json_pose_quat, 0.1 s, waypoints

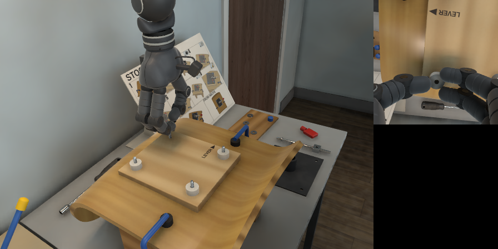R 488 -695 246, -1 0 -100, 74 67 -1, 10, tips 0 -18 158, 15 15 161, -15 15 160. Base. Camera 601 -107 625, -21 -81 -54, -95 29 -7
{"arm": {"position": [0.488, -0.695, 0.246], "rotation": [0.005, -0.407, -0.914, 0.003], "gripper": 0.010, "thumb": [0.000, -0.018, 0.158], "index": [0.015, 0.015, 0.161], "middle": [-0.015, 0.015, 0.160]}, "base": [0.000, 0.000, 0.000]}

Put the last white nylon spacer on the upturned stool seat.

{"arm": {"position": [0.487, -0.696, 0.239], "rotation": [0.002, -0.409, -0.912, 0.001], "gripper": 0.000, "thumb": [0.000, -0.013, 0.155], "index": [0.015, 0.012, 0.160], "middle": [-0.015, 0.011, 0.158]}}
